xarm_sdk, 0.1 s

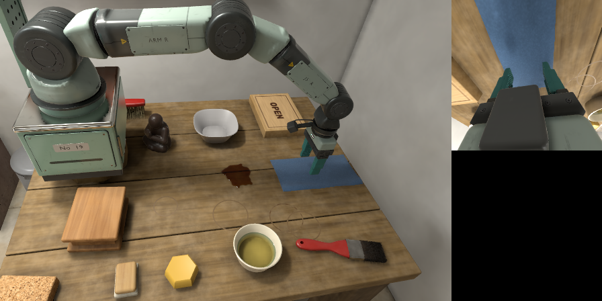R 637 -129 51, 0 0 -100, 0 -100 0, 64. Camera 211 -693 692, 19 69 -70, 98 -19 9
arm.set_servo_cartesian([636.7, -129.4, 50.9, -179.9, 0.2, -0.1])
arm.set_gripper_position(579)

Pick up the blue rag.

arm.set_servo_cartesian([637.4, -130.0, 30.9, -180.0, 0.0, 0.0])
